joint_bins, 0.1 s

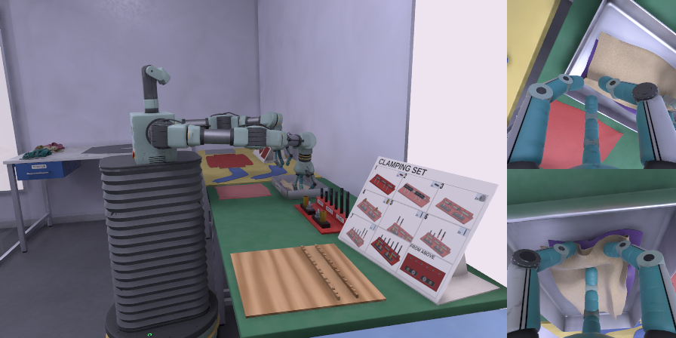R joints 87 22 -101 44 -102 91 37, 663 -219 24, 1 15 -99, -71 70 10, 37, tips 0 -30 146, 23 13 146, -21 12 146. L joints 89 -3 -83 50 105 -110 -131, 660 -15 117, 25 10 -96, 76 -64 14, 22, tips 0 19 146, 17 -10 147, -16 -9 147. Torso joints 302. Base. Camera -124 -1737 486, 33 92 -20, 94 -34 -3

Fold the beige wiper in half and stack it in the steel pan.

129 128 128 129 128 129 128 66 128 128 128 128 128 128 128 128 128 128 128 128 128 128 128 128 40 128 128 128 128 128 128 128 128 128 128 128 128 128
